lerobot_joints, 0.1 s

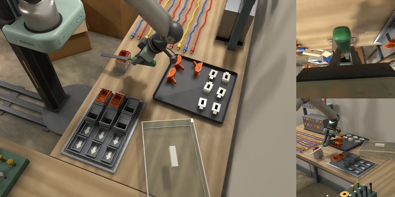R joints 15 51 17 86 -13 82 7, 496 -42 86, -60 0 -80, 0 -100 0, 26. Torso joints 575. Base. Camera 774 -690 814, -19 54 -82, 94 35 2
{"j1.pos": 15.4, "j2.pos": 50.5, "j3.pos": 17.2, "j4.pos": 86.3, "j5.pos": -13.4, "j6.pos": 82.4, "j7.pos": 6.6, "grip.pos": 23, "t1.pos": 575.3, "forward.pos": 0.0, "left.pos": 0.0, "turn_left.pos": 0.0}

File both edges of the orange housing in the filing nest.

{"j1.pos": 15.5, "j2.pos": 49.7, "j3.pos": 17.3, "j4.pos": 87.6, "j5.pos": -13.1, "j6.pos": 81.2, "j7.pos": 6.7, "grip.pos": 18, "t1.pos": 575.2, "forward.pos": 0.0, "left.pos": 0.0, "turn_left.pos": 0.0}
